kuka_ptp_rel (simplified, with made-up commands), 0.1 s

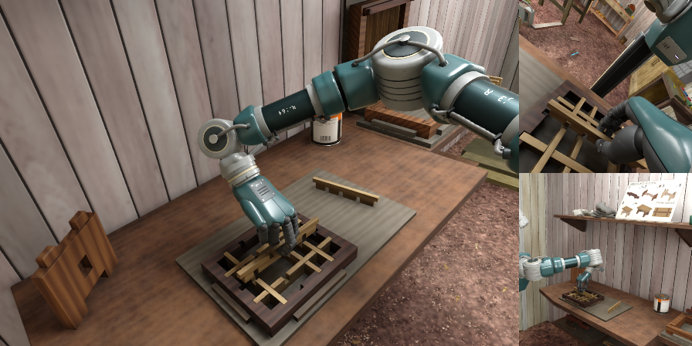R joints 101 35 -119 76 -46 99 44, 485 -173 76, -7 3 -100, -98 18 7, 5, tips 15 37 124, 24 57 126, 6 57 126, -10 43 56, -22 42 51. Torso joints 555. Base. Camera 203 200 544, 54 -64 -55, -80 -60 -9

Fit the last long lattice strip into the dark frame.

PTP_REL {A1 -0.23, A2 -0.03, A3 -0.05, A4 -0.10, A5 -0.12, A6 -0.17, A7 -0.13}
GRIP(0.0)
